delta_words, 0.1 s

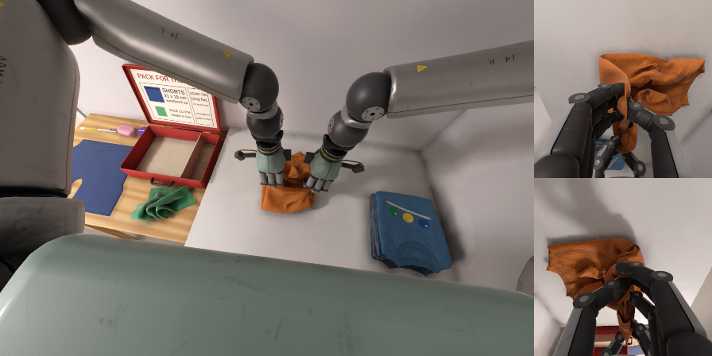R 144 510 282, -9 100 0, -14 -1 -99, 0, tips 0 -2 142, 23 -1 142, 0 15 148, -23 0 143. L 23 506 296, 12 99 -2, 14 0 99, 0, tips 0 5 143, 23 -6 145, 0 -13 149, -23 -5 145. Base. Camera 649, 0 86 50, 100 0 0

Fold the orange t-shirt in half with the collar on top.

R right 1 up 2 near 4 tipaway 0t500514491i500499499m500481493r500496498 L right 1 up 2 near 4 tipaway 0t500494497i500500500m500511496r500501499 B498499500
